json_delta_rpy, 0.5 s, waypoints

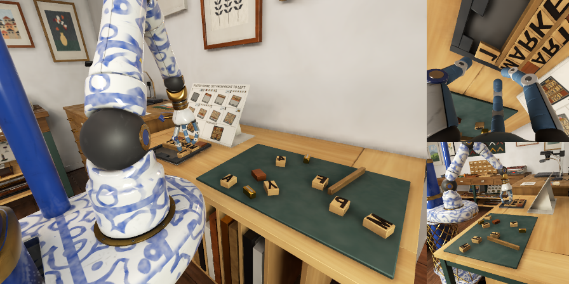R 414 295 72, 15 3 -99, 97 16 15, 43, tips 0 -58 146, 14 7 149, -13 7 148. Base. Camera -40 -371 372, 62 70 -36, 73 -68 -7

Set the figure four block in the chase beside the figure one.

{"arm": {"position": {"x": 56.9, "y": -99.7, "z": 17.4}, "rotation": {"roll": -1.3, "pitch": 2.6, "yaw": 5.3}, "grip": 0.31, "thumb": {"thumb_x": 0.0, "thumb_y": -0.1, "thumb_z": -0.1}, "index": {"index_x": 1.2, "index_y": 0.7, "index_z": -1.0}, "middle": {"middle_x": -0.6, "middle_y": 0.7, "middle_z": -1.0}}, "base": {"forward": 0.1, "left": -0.1, "turn_left": 0.0}}
